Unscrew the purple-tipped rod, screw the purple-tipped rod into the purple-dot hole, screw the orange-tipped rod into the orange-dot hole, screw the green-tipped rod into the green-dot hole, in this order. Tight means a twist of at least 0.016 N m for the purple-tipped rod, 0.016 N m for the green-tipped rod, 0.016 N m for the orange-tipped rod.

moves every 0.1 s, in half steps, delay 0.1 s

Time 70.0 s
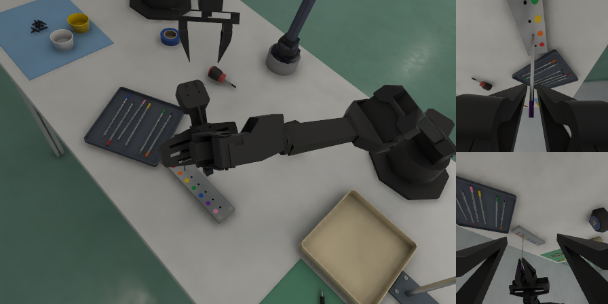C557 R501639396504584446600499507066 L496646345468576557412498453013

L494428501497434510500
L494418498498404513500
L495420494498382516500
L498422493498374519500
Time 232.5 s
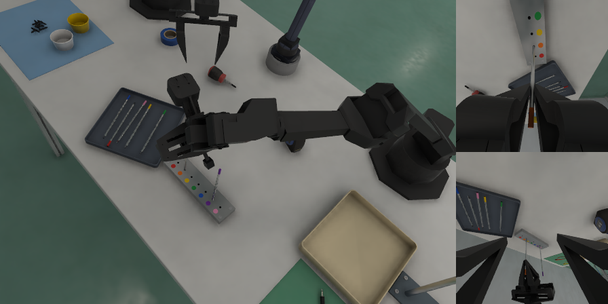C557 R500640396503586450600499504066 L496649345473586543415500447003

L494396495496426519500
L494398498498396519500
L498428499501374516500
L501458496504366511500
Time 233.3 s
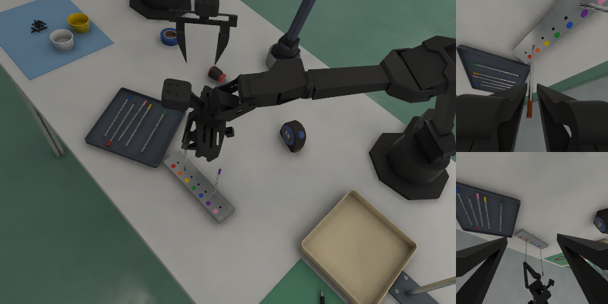C557 R500640396503586450600499504066 L495648343451587494516503401012

L494516495494368498500
L496512492494368498500
L502480494493386502500
L506456495494414508500
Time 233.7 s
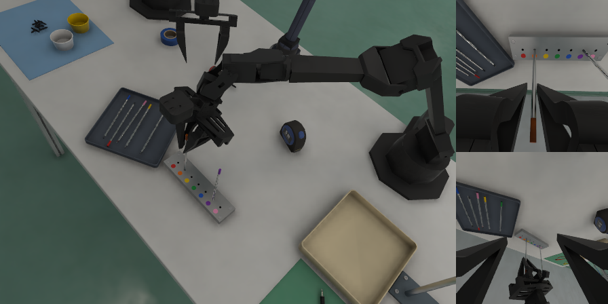C557 R500640396503586450600499504066 L495652342469588463578501438012

L505452496496448509500
L502462497497474508500
L500472497
hold
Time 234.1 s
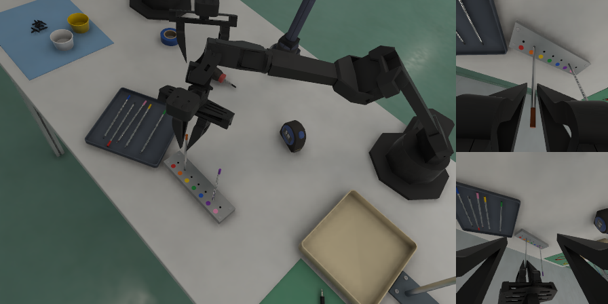C557 R500640396503586450600499504066 L496648341480586454593502463012

L497476500499500504487
L496462499500514507500
L496446499500534510500
L494442501499564512500
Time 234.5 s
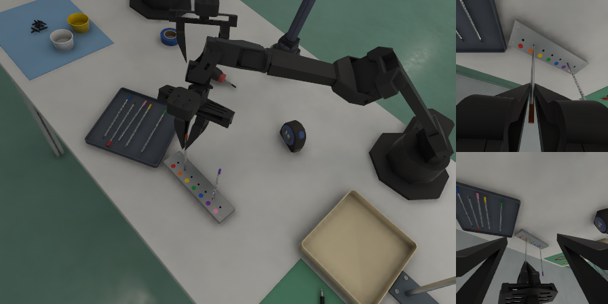C557 R500640396503586450600499504066 L496648341480586454593501463004

L494442501499590512500
L495442504498606513500
L495442504498614513500
L496442505498614513500
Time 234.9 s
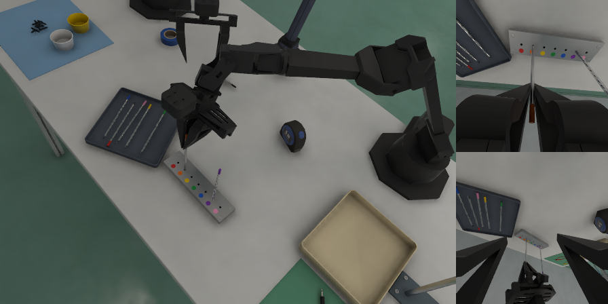C557 R500640396503586450600499504066 L496648342461587469563500422003

L498444503498612513500
L496460502499610512500
L496474502500610507500
L497478500501612506500
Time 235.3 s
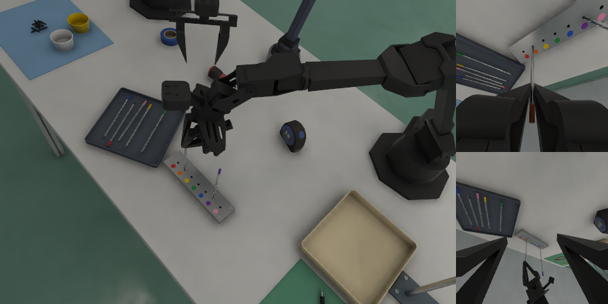C557 R500640396503586450600499504066 L495648343450587498503499400003

L497478500501612506500
L499478502502614504500
L500476500502610507500
L501476498502594507500
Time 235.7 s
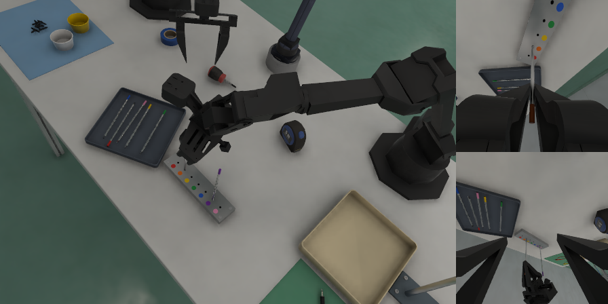C557 R500640396503586449600499504066 L495648344457587524450499414003

L502476497502572507500
L501476496501544506500
hold
hold
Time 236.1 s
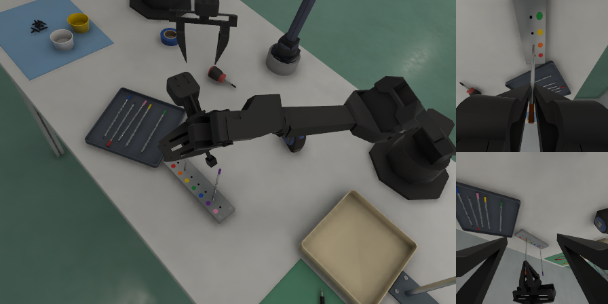C557 R500640396503586449600499504066 L496648345471586542417500444003

hold
L498438493498484513510
L496406495497462518500
L496394495497426518500
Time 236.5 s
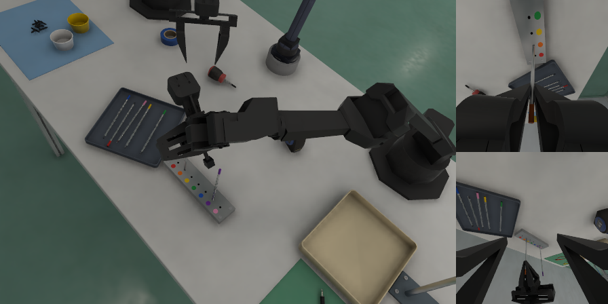C557 R500640396503586449600499504066 L496650345472586542417501444012

L495394496498394519500
L497428498501374516500
L500460497503366512500
L502474497503368510500
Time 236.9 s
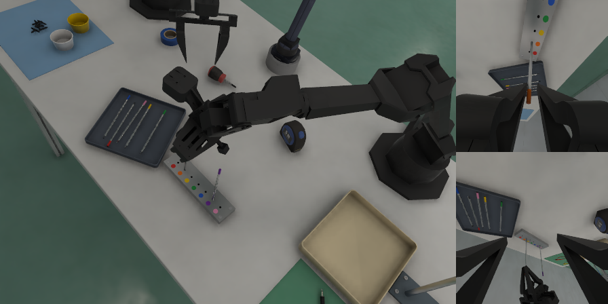C557 R500640396503586449600499504066 L495644343453586520461500408013

L501480498502374507500
L500496497499376504500
L496510492496372499500
L497516490494368498500
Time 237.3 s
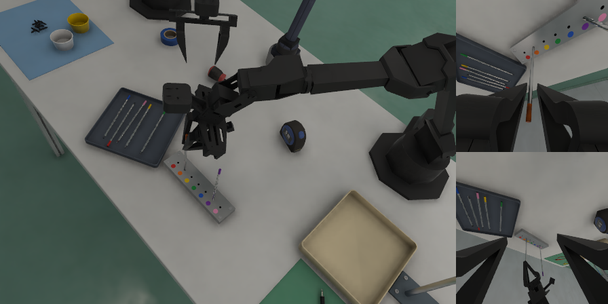C557 R500640396503586449600499504066 L496647342452587486534503406013

L499514492494368498500
L502482497493386502500
L504456501494414508500
L506452502496448509500
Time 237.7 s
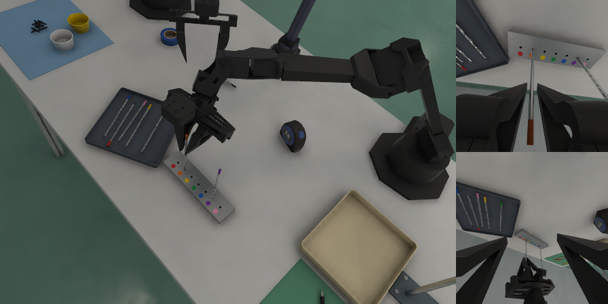C557 R500640396503586449600499504066 L496651341472587460583501444013

L503460502497474508500
L500472500
L498478499499496504500
L497478500499500504487
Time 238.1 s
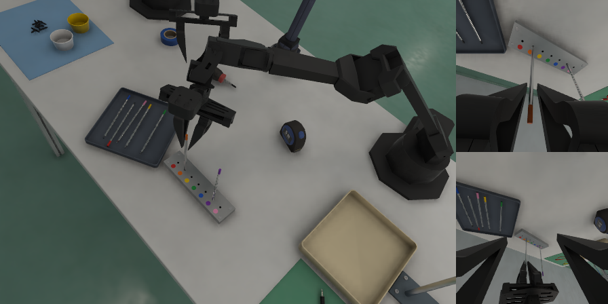C557 R500640396503586449600499504066 L497648341480586454593502463013

L496462499500512507500
L494446498500530510500
L495442496500562510500
L493440500499588512500
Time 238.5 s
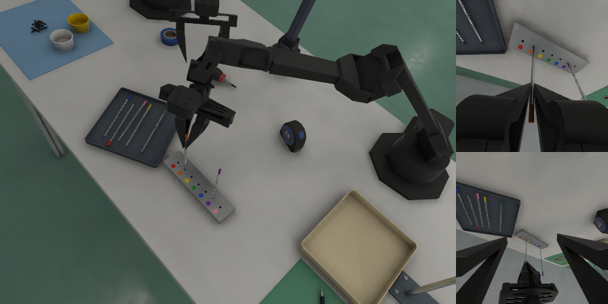C557 R500640396503586449600499504066 L497648341478586454591501459004

L494442501498606513500
L493442502496614515500
L495442504496616515500
L496446502498614513500
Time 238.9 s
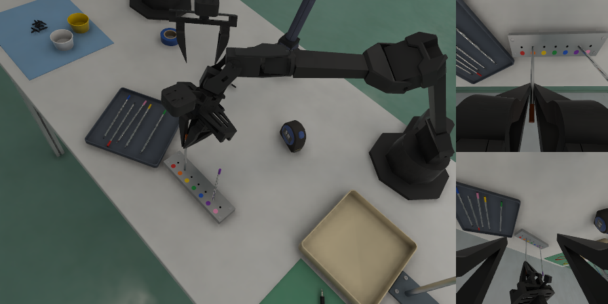C557 R500640396503586449600499504066 L496648342457587475550500414004

L493462502499612512500
L492478501500610507500
L493480502500612507500
L493480502501614506500
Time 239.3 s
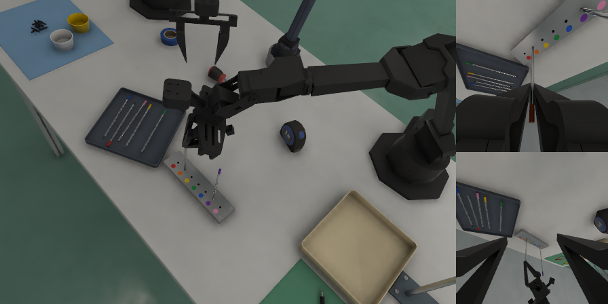C557 R500640396503586449600499504066 L496648343450587501496499400004

L494480501502616507500
L496480502502612507500
L497478500502594507500
L498478499502572507500
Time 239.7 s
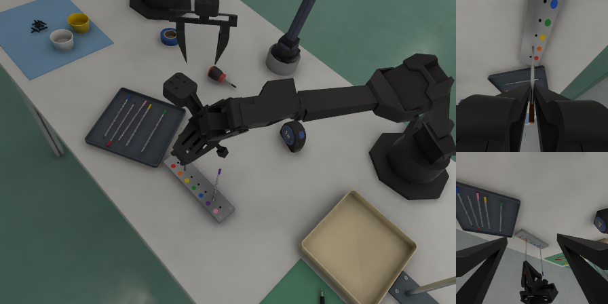C557 R500640396503586449600499504066 L496648344464587534431500427004

L498478499502544507500
hold
hold
L497442498498486513510
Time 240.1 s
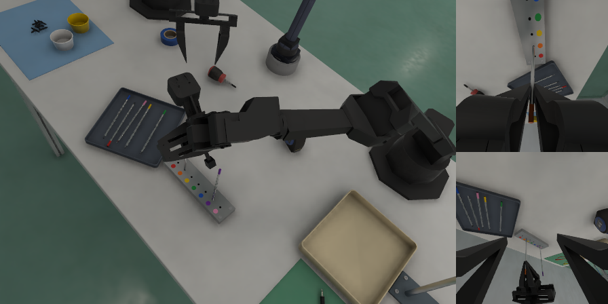C557 R500640396503586449600499504066 L496648345473586543416500446003

L498412499497464518509
L497400498497426518500
L496394499498394519500
L497426498501374516500
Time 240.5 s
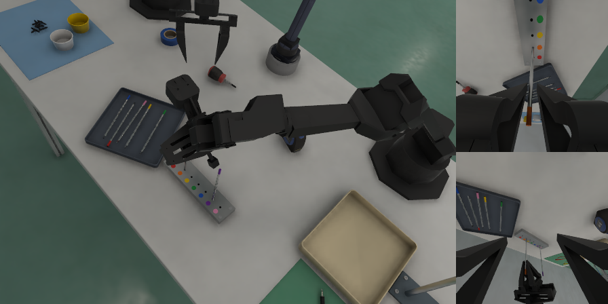C557 R500640396503586449600499504066 L496647344466586538426500433012

L498458496503366512500
L500474497503370510500
L498482499502374507500
L496496499499376502500
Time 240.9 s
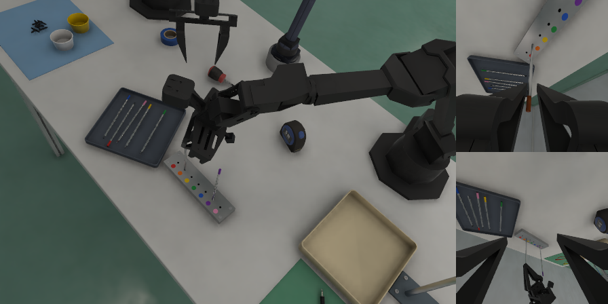C557 R500640396503586449600499504066 L496647342450586502499502400012

L492510497496372499500
L494516495494368498500
L498514493494368498500
L500482493493386502500
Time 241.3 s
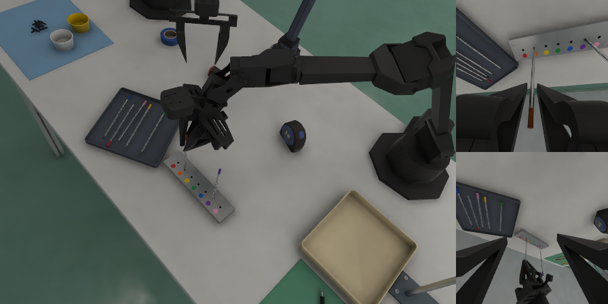C557 R500640396503586449600499504066 L495651342463588470566502425012

L504456495494414508500
L502452497496446509500
hold
hold
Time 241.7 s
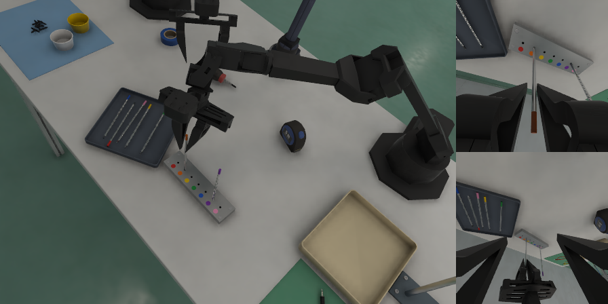C557 R500640396503586449600499504066 L496649341480587454592502462012

hold
L498460499500514507487
L498444499500534510500
L497434500499564512500
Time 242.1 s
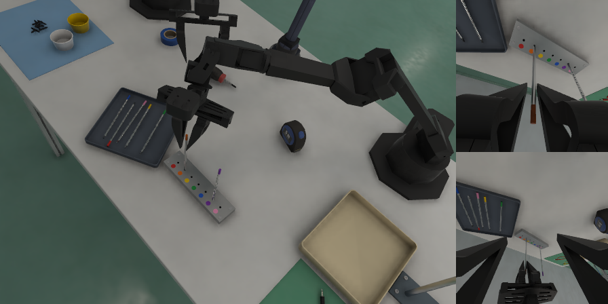C557 R500640396503586449600499504066 L496650341481587454592500461006

L493422502501590516500
L494422505498608516500
L496424505497614518500
L496424505497614518500
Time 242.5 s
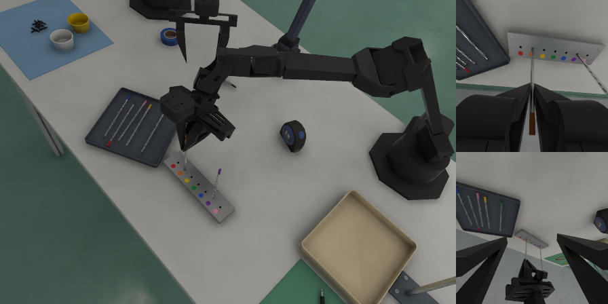C557 R500640396503586449600499504066 L496650342463588469563499422004

L498426503497612518500
L496442502499610514500
L494458501500610510500
L494462501501612508500
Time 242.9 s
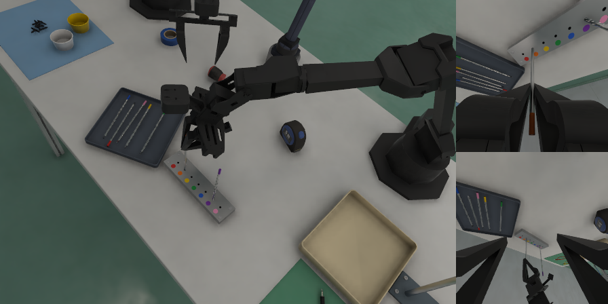C557 R500640396503586449600499504066 L495650343451587494511499401004

L496462499501612508500
L497460500502614507500
L498460499503610510500
L498460499503594510500
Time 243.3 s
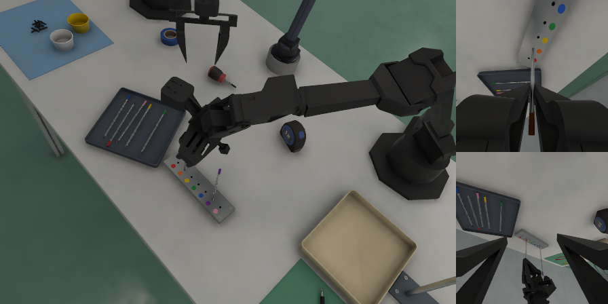C557 R500640396503586449600499504066 L496650344460587528443500418003

L500460497503572510500
L499460494503542510500
L498460493
hold
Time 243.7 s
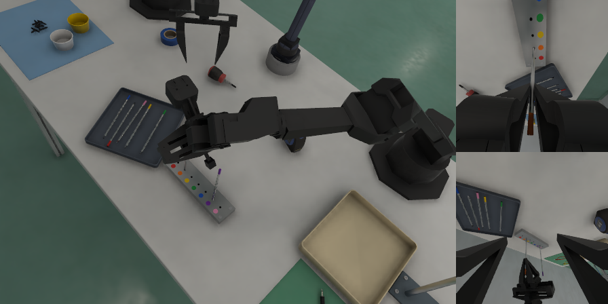C557 R500640396503586449600499504066 L496650345473587542416501445003

hold
L495422494496484515510
L492392494496464519509
L490384493497426520500
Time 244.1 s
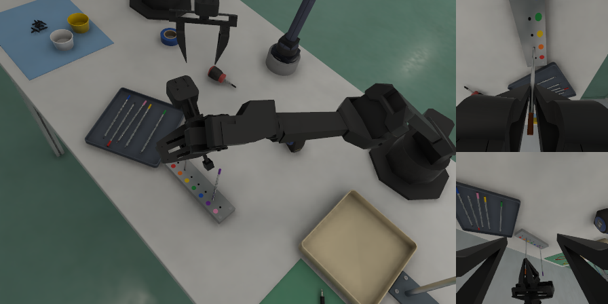C557 R500640396503586449600499504066 L496650345473586542417501444011

L492392497497396520500
L495424496501374516500
L499448494502366514500
L501466496503368510500
